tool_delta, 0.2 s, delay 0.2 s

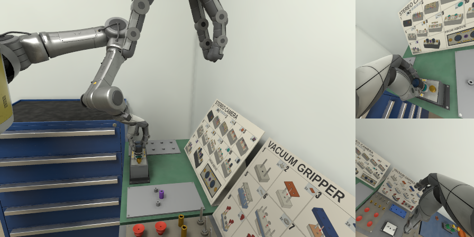R -10 11 340, 0 100 0, 98 0 19, 104, tips 9 -10 133, 25 112 135, 7 113 135, -11 113 131. L -139 389 787, 0 100 0, -63 0 -78, 24, tips 15 -30 134, 25 -70 136, 7 -70 135, -11 -46 60. Base. Camera 509, 1 32 95, 100 -4 0

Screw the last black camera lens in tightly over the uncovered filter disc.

R500500500 L502500504500501500485t501480494i498511497m499510496r500500500 B500500500
